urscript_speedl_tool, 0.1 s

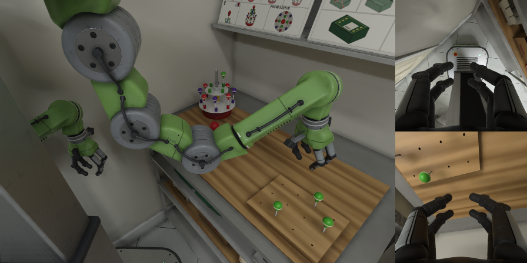R 310 480 481, 21 97 12, -44 -1 90, 32, tips 18 -24 147, 18 23 147, -18 24 147, -18 -24 147. L -427 594 582, 0 100 0, 100 0 -5, 29, tips 18 23 147, 18 -22 146, -18 -22 146, -18 22 146. Base. Camera 619, -3 60 80, 100 6 0

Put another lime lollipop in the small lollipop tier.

speedl(in_tool([0.055, -0.200, 0.054, 0.04, 0.02, 0.22]), a=5) # right
rq_move(191) # right
set_thumb([0.000, 0.000, 0.000]) # right
set_index([0.000, 0.000, 0.000]) # right
set_middle([0.000, 0.000, 0.000]) # right
set_ring([0.000, 0.000, 0.000]) # right
speedl(in_tool([0.000, 0.000, 0.000, 0.00, 0.00, 0.00]), a=5) # left
rq_move(196) # left
set_thumb([0.000, 0.000, 0.000]) # left
set_index([0.000, 0.000, 0.000]) # left
set_middle([0.000, 0.000, 0.000]) # left
set_ring([0.000, 0.000, 0.000]) # left
set_base([0.000, 0.000, 0.00])
